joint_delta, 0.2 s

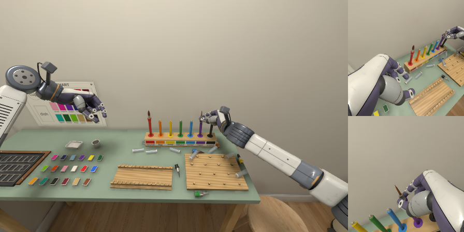R joints 57 42 -61 95 15 -36 118, 723 -131 164, 52 72 -46, 85 -50 18, 0, tips 21 38 123, 16 60 126, 7 45 62, -10 43 56, -22 42 51. L joints 61 49 -26 83 94 -90 21, 583 279 263, -25 -56 -79, -95 31 8, 13, tips 15 -27 124, 15 -66 126, 6 -43 74, -10 -40 66, -21 -39 60. Torso joints 625. Base. Camera 136 0 558, 84 1 -54, 1 -100 0

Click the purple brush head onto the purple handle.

R515506483488552504482500t496512496i503480493m500500501r500500500l500500500 L503497498495498499499501t500501500i500500500m500500500r500500500l500500500 B500500500
